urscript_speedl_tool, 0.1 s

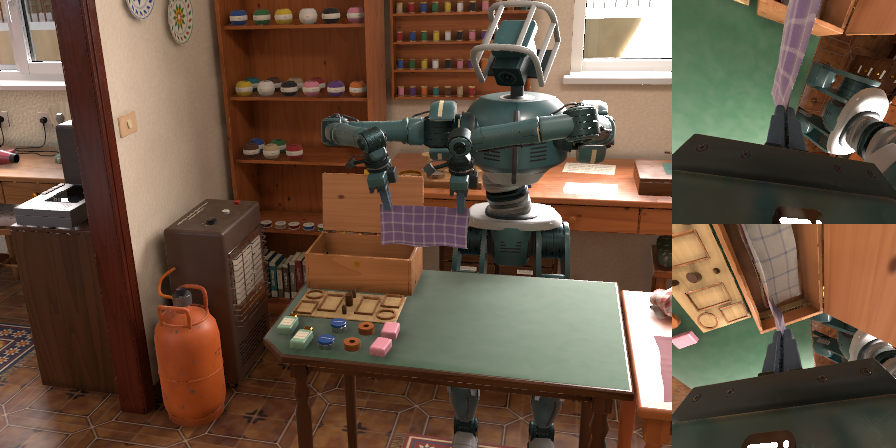R 114 699 2033, 20 96 19, 26 -24 94, 2. L 313 699 1973, 6 97 24, 26 -25 93, 2. Base. Camera 1740, -2 35 94, 100 5 0

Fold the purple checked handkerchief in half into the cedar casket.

speedl(in_tool([0.000, 0.000, 0.000, 0.00, 0.00, 0.00]), a=5) # right
rq_move(245) # right
speedl(in_tool([0.000, 0.000, 0.000, 0.00, 0.00, 0.00]), a=5) # left
rq_move(252) # left
set_base([-0.032, -0.061, 0.00])
